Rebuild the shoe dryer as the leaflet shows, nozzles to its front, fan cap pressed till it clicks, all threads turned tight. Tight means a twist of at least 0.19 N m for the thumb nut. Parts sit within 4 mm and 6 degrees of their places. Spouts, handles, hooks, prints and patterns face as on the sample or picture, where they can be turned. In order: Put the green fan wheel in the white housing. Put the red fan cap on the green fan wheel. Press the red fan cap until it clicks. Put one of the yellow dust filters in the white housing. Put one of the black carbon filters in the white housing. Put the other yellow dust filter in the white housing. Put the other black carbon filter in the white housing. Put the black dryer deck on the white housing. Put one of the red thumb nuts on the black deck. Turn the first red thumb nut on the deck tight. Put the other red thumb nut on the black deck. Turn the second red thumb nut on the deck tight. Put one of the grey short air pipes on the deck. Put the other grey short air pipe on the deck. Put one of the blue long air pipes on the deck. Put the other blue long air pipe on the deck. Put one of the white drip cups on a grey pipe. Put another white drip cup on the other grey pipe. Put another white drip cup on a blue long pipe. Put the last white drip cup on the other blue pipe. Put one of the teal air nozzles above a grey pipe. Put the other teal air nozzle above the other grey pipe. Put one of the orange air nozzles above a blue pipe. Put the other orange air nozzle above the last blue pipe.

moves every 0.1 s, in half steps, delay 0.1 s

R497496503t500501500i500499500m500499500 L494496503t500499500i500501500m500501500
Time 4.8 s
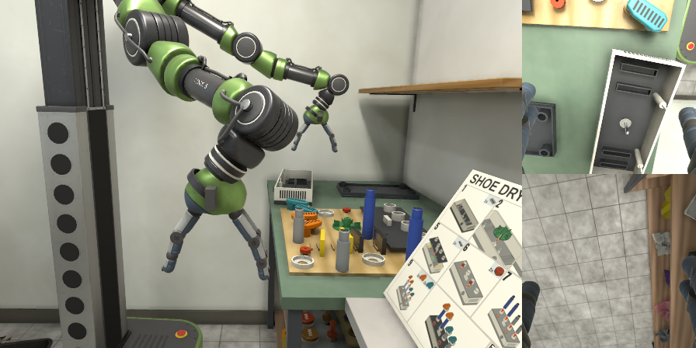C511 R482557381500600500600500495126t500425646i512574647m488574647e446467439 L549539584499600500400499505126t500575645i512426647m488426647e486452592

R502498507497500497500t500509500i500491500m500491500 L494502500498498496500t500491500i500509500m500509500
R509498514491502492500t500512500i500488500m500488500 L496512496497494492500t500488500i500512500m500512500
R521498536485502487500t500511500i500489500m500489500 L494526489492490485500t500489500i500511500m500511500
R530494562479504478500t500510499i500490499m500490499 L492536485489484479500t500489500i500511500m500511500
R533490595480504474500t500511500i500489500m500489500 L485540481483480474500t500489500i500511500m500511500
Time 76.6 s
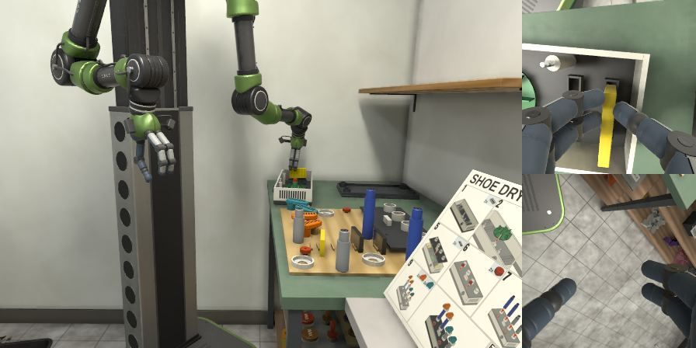C511 R437539465529593477572463441060t500461645i512538646m488538646e366476521 L537571658487599494515508599007t500512645i512488646m488488646e490497577

L499508499
L494504500
L492502500
L497502500502500507500
L504504498502500515500
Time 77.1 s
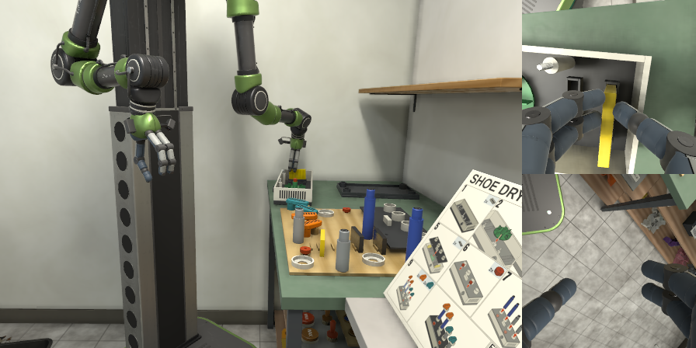C511 R437539465529593477572463441060t500461645i512538646m488538646e366476521 L536573658487599494515508599007t500512645i512488645m488488646e490497577

L508504497502500515500
L508504497t500494498i500504499m500507498
hold
hold
hold
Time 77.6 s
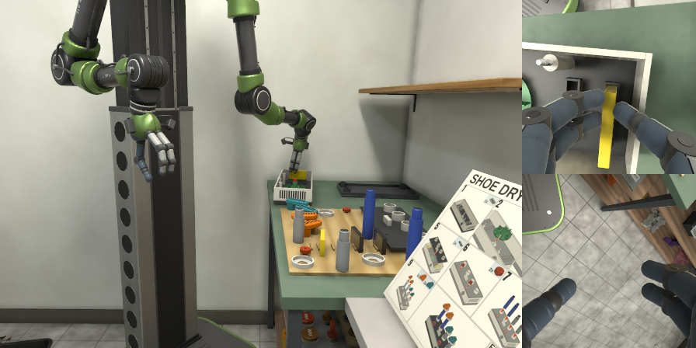C511 R437539465529593477572463441060t500461645i512538646m488538646e366476521 L538574658480598495514508599007t500512645i512488646m488488647e492497579

hold
hold
L500500500
L500502500
hold
hold
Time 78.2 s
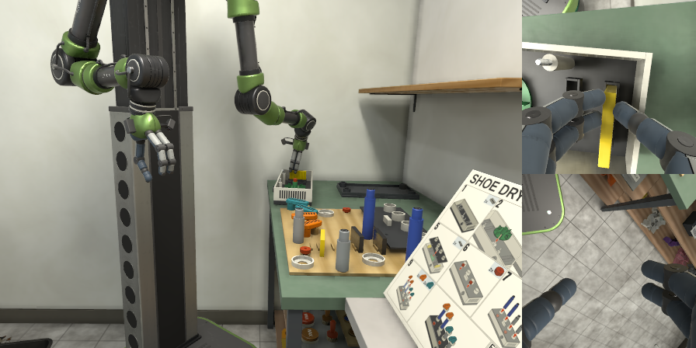C511 R437539465529593477572463441060t500461645i512538646m488538646e366476521 L538574658480598495514508599007t500512645i512488646m488488647e492497579

hold
L499496499t500495498i500503499m500505497
Lt500498500i500501500m500502500
L499494499t500501500i500499500m500499500
L500492497t500502500i500498500m500498500
L500478497t500502500i500498500m500498500
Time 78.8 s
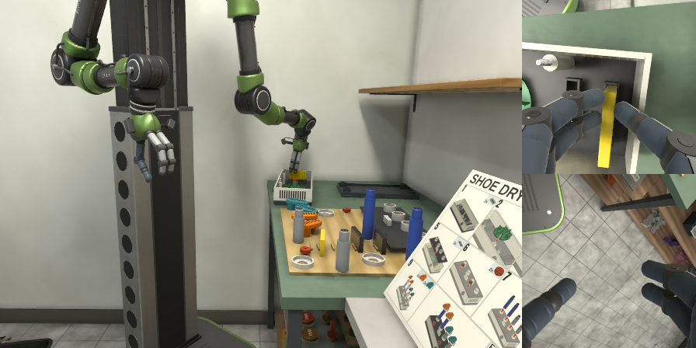C511 R437539465529593477572463441060t500461645i512538646m488538646e366476521 L538573658480598495514508599010t500514646i512487646m488487647e492497579

L501464490i500498500
L505456462500504497500t500502500i500499500m500498500
L511456423500508497500m500499500
L516462390498514496500i500500501
L518470370498518496500
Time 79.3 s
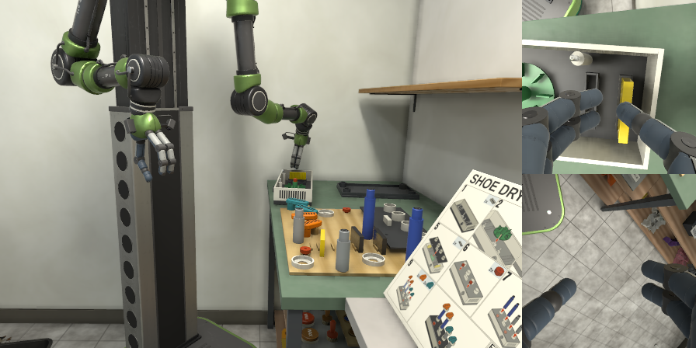C511 R437539465529593476572463441060t500461645i512538646m488538646e366476521 L539566648481598496518507598014t500516646i512485646m488485647e486497572

L521478362496522496500i500499501
L521482359494526495500
L521484359494530495500
L521484359494532495500
L521482359494534495500
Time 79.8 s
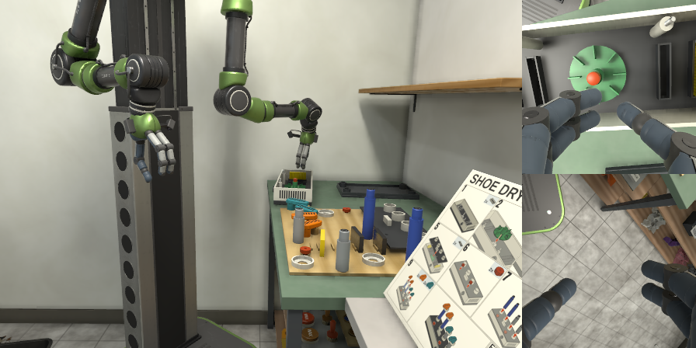C511 R437539465529593477572463441060t500461645i512538646m488538646e366476521 L544561620484599497536509593014t500516646i512485647m488485647e472497563

L521480359493538493500
L521478359493540493500
L521478359493544493500
L519476360493546493500
L519474360493546493500
